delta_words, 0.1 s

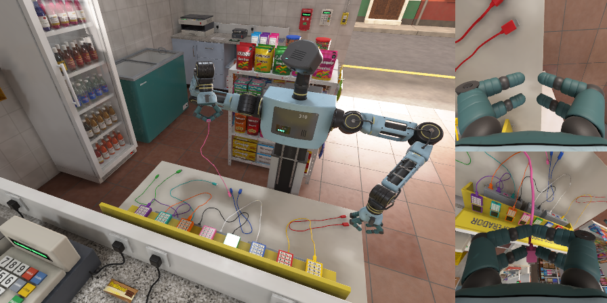R -81 537 907, 5 92 -38, 99 -1 12, 0, tips 19 -4 108, 19 6 108, -19 13 107, -19 -13 107. L 595 917 639, 0 100 0, 92 0 -40, 16, tips 19 16 109, 19 -16 109, -19 -16 109, -19 16 109. Base. Camera 1013, 0 61 80, 100 0 0

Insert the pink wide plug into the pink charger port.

R left 74 down 70 away 21 tipaway 7 cw 3 tipleft 1t500514486i500478476m500478479r500522479 L right 0 open 1t500500500i500500500m500500500r500501500
